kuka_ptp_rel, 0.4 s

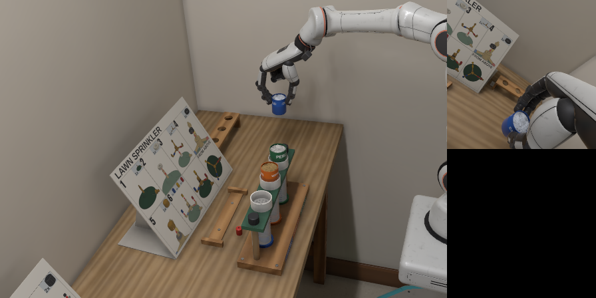R joints 27 8 97 10 51 -53, 633 -207 223, 0 -1 -100, 100 0 0, 39, tips 22 35 177, 34 95 178, 9 96 178, -14 60 80, -31 60 72. Torso joints 431. Base. Camera 147 1163 1046, 38 -73 -57, -91 -40 -9

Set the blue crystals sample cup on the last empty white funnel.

PTP_REL {A1 -7.56, A2 -7.74, A3 1.52, A4 -8.37, A5 4.18, A6 11.13}
GRIP(24.0)
